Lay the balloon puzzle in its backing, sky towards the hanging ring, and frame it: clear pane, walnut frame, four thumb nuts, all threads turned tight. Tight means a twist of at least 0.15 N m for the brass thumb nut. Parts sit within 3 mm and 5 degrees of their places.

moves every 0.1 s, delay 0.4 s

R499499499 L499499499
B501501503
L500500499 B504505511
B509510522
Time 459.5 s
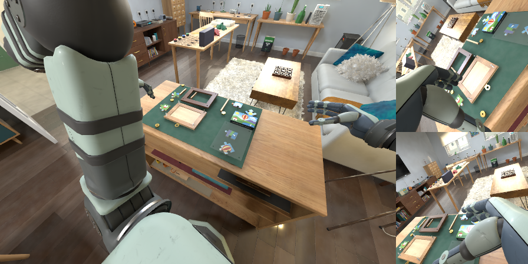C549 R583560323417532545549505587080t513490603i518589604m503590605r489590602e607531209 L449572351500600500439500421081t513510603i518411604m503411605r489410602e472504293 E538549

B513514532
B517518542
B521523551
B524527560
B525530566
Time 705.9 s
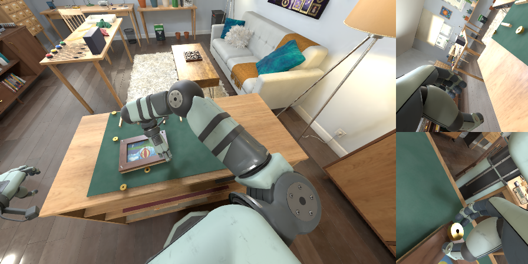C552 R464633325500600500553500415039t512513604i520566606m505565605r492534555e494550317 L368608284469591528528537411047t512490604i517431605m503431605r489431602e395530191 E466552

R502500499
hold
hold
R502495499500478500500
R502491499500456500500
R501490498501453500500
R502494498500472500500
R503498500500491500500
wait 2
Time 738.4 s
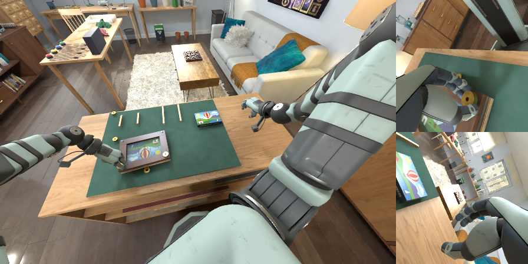C552 R559608367506591540454467582039t513513605i520565605m505565606r492534555e568511300 L417633309501600500405501531019t513477604i521445605m505445605r492464547e409548260 E466552

L500500499500548501500t500492498i499505499m500504499
L500499499500530501500t500497499i499502499m500501499
L500499499500510500500t500501500i500499500m500499500
hold
Lt500501500
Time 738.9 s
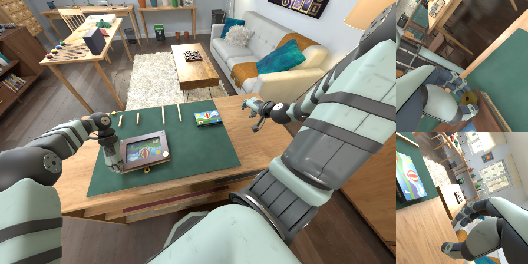C552 R559608366506591540454467582039t513513605i520565605m505565606r492534555e568511300 L417633309501600500475500597019t513476604i521445606m505445605r492464547e426555272 E466552

L500500498t500501500i500499500m500499500
Lt500503500i500497500m500497500
Lt500507500i500492500m500493500r500501502
Lt500508500i499492500m500492500r500501504
Lm500495500r500501504
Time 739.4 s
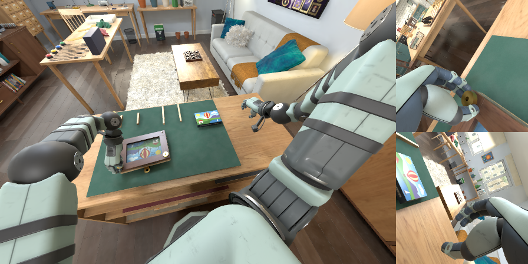C552 R559608366506591540454467582039t513513605i520565605m505565606r492534555e568511300 L417633309500600499501501600022t513478604i521443606m505443605r492464547e432556275 E466552

Lr500501505
Lr500501504
Lr500501504
Li500501500
hold
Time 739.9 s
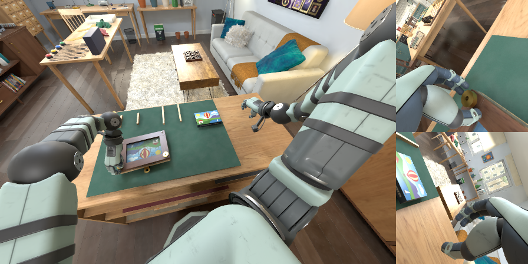C552 R559608366506591540454467582039t513513605i520565605m505565606r492534555e568511300 L417633309500600499501501600038t513485604i520435606m505435605r492465550e432556275 E466552

hold
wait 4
L500496497500478500500
L500491497500456500500
L498489497500448500500
L499490498500446500500
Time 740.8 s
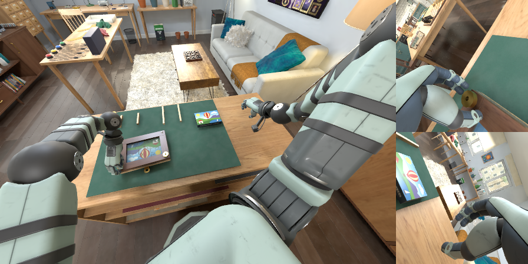C552 R559608366506591540454467582039t513513605i520565605m505565606r492534555e568511300 L417633309500600499501501600039t513486604i520435606m505435605r492466555e432556275 E466552

L500494498500446500500
L501497499501448500500
L500499499501448500500
L500500498500447500500
L500500498500447500500
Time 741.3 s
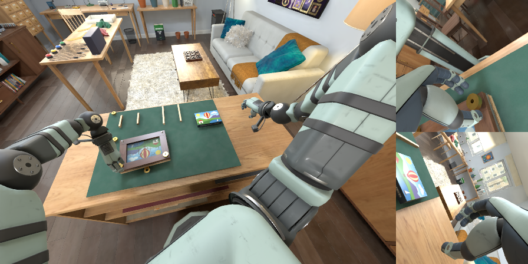C552 R559608366506591540454467582039t513513605i520565605m505565606r492534555e568511300 L417630308500600499434501575039t513486604i520435606m505435605r492466555e417551267 E466552

L500499499501448500500
L500499499501448500500
L500500499500448500500
L500500499500447500500
L500499500500447501500e502485485
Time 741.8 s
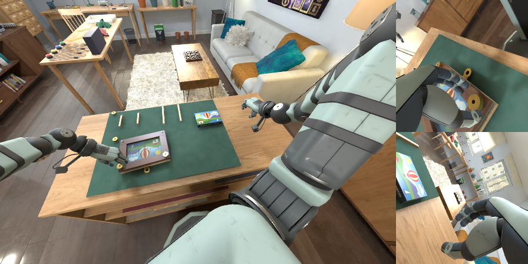C552 R559608366506591540454467582039t513513605i520565605m505565606r492534555e568511300 L417629308500600499401500485039t513486604i520435606m505435605r492466555e405540251 E466552

L500499500500447501500
L500499500501447501500
L500499500501449501500
L500499500501451500500e532491527
L500499500500451500500
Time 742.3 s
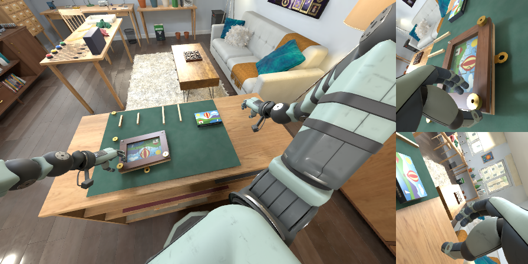C552 R559608367506591540454467582039t513513605i520565605m505565606r492534555e568511300 L417629309501600499458499409039t513486604i520435606m505435605r492466555e402530238 E466552

L499499500500451500500
L499499499500449501500
L500499499500448501500
L500499499501447500500
L500500498501446500500
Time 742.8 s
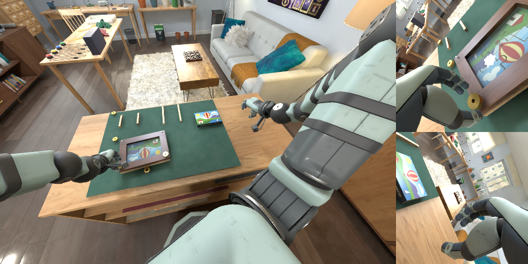C552 R559608367506591540454467582039t513513605i520565605m505565606r492534555e568511300 L417629308501600499549499413039t513486604i520435606m505435605r492466555e417523248 E466552

L499500498500446500500
L500500499500446500500
L501500498500461500500
L502500498500483500500
L500499498500496500500
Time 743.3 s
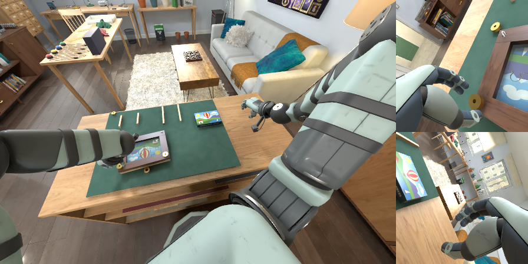C552 R559608367506591540454467582039t513513605i520565605m505565606r492534555e567511300 L417629308501600500600499491039t513486604i520435606m505435605r492466555e436530264 E466552

hold
hold
hold
hold
L499500499
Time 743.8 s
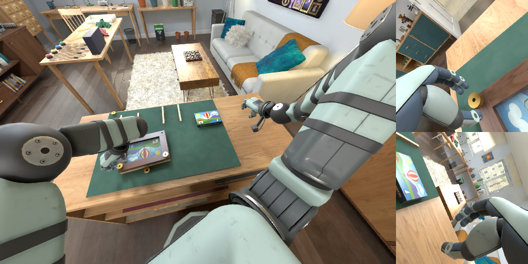C552 R559608366506591540454467582039t513513605i520565605m505565606r492534555e568511299 L417629308500600500589500546039t513486604i520435606m505435605r492466555e441539271 E466552

hold
L499499499
hold
hold
L500504499
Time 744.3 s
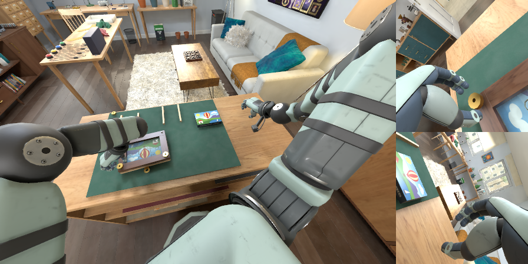C552 R559608366506591540454467582039t513513605i520565605m505565606r492534555e568511300 L417629309500600500589500546039t513486604i520435606m505435605r492466555e441539271 E466552

L499509499t500498500i500503500m500502500
L499510499t500495500i500506500m500505500
L499509500i500506500m500505500
L500506499t500495500i500507500m500505500
Lt500496500i500507500m500505500
Lt499496500i500507500m500505500
Lt499496500i500503500m500506500
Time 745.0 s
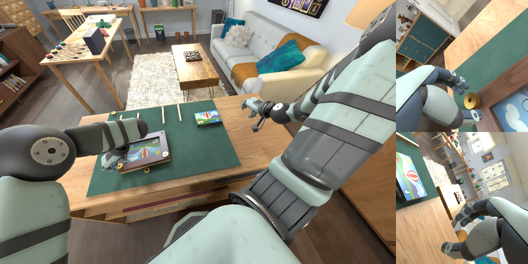C552 R559608366506591540454467582039t513513605i520565605m505565606r492534555e568511300 L417632309500600500589500546035t513485604i520438606m505437605r492466555e441541272 E466552

Lt500496500i500501499m500501500
Lt500498500
Lt500496499i499506498m500504498
Lt501492498i499510498m500507497r500500498
L500500499500503500500t501488497i498511498m500509497
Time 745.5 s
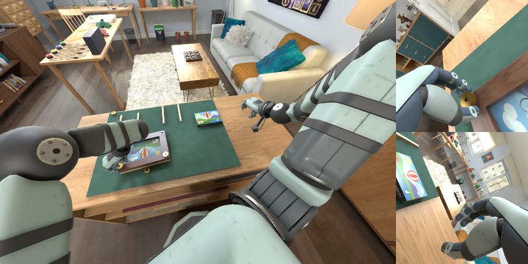C552 R559608366506591540454467582039t513513605i520565605m505565606r492534555e568511300 L417634309500600500589500546022t513479605i520445606m505443606r492466555e441542273 E466552

L500499499500522500500r500500497
L500499499500543500500e487476485
L501499499500552500500t501490497i499507498m499506498r500500498
L501499499500553500500t500492497i499506498m500504498r500500498
L501500499500553499500t500491497m500505498r500500498
L501500499500552499500t500492498m500504498r500500498
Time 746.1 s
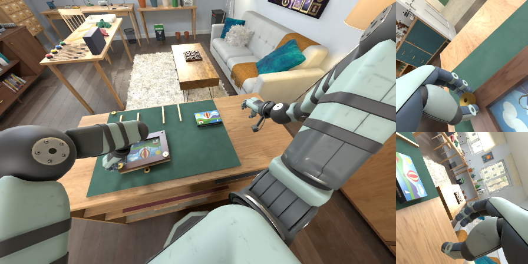C552 R559608366506591540454467582039t513513605i520565605m505565606r492534555e568511299 L416634309500600499594500534019t513477604i520447606m506445605r492466553e440540271 E466552

L501500499501550500500r500500498
L500500498501547500500t500491498r500499498
L500500498500546500500i499505499m500504499
L500500498500546500500t500490498r500499499
L500501498500548499500t500488497i499506498m500505499r500499499
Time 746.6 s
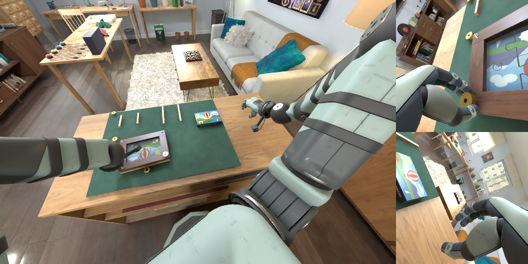C552 R559608367506591540454467582039t513513605i520565605m505565606r492534555e568511300 L417634309501600499580499440019t513478604i520448606m505445605r492466550e428527259 E466552

L500501498500551499500t500487497i499507498m500506498e467517480
L499500498500553500500r500499499
L499501498500554500500
L499501499500554500500
L499500499500555500500
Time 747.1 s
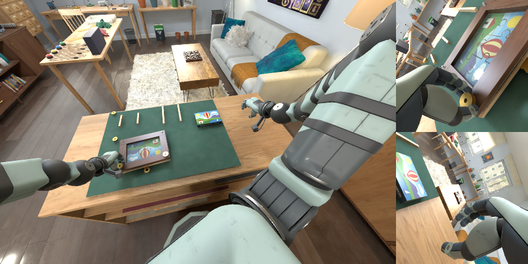C552 R559608367506591540454467582039t513513605i520565605m505565606r492534555e568511300 L418634309501600499505499400019t513478604i520448606m505445605r492465548e407528244 E466552

L498500499500554500500
L498501499500554500500
L499500499500553500500
L499500499500553501500
L499500500500553501500
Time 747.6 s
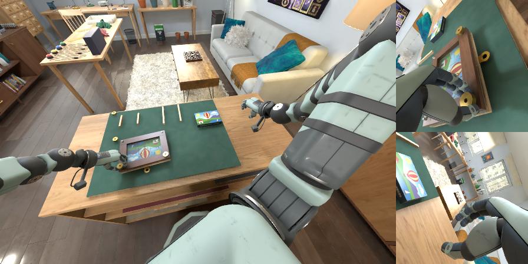C552 R559609367506591540454467582039t513513605i520565605m505565606r492534555e568511300 L418634309501600500419500442019t513478604i520448606m505445605r492464547e402537246 E466552

L499500500499554501500
L499500500499554501500
L500500500500553501500t499489497
L500500500500553500500e533511520
L500500501500553500500
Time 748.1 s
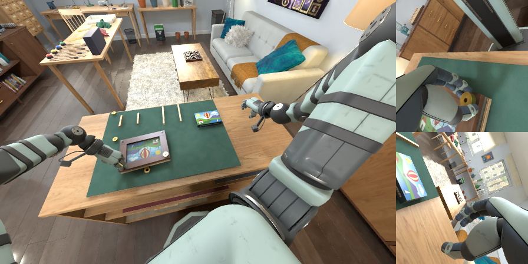C552 R559609367506591540454467582039t513513605i520565605m505565606r492534555e568511300 L417634308501600500407501537018t513477604i520447606m505445605r492464547e410550261 E466552

L501500501500543501500t500494499i499504499m500504499
L501499500500522501500t500499500i500501500m500501500
L501499499500506500500t500501500i500499500m500499500
L500500499
Lt500501500i500499500m500499500
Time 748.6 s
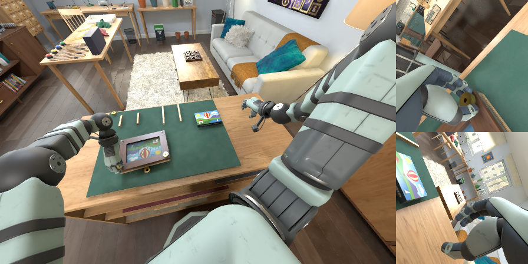C552 R559608366506591540454467582039t513513605i520565605m505565606r492534555e568511300 L416634308501600500481501598018t512477604i520447606m505444605r492464547e426557273 E466552

Lt500501500m500499500
Lt500504500i500496500m500496500
Lt500508500i500489499m500491499r500501504
Lt500508500i499487498
Lt500505500i499492499m500496500r500501504
